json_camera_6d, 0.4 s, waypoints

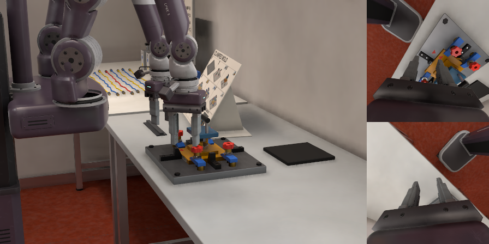R 4 43 1421, 2 97 24, -95 -6 31, 44. L -66 -10 1791, 1 97 25, 73 -18 66, 45. Base. Camera 592, -1 -97 -26
{"right": {"position": [0.004, 0.043, 1.421], "rotation": [-0.317, 0.237, -0.918, -0.948, -0.063, 0.311], "gripper": 0.044}, "left": {"position": [-0.066, -0.010, 1.791], "rotation": [-0.681, -0.175, 0.711, 0.732, -0.179, 0.658], "gripper": 0.045}, "base": [0.000, 0.000, 0.000]}

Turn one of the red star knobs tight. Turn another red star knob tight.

{"right": {"position": [0.017, 0.041, 1.523], "rotation": [0.413, 0.232, -0.881, -0.911, 0.123, -0.395], "gripper": 0.044}, "left": {"position": [-0.063, -0.025, 1.836], "rotation": [-1.000, 0.003, 0.029, 0.027, -0.246, 0.969], "gripper": 0.045}, "base": [0.000, 0.000, 0.000]}
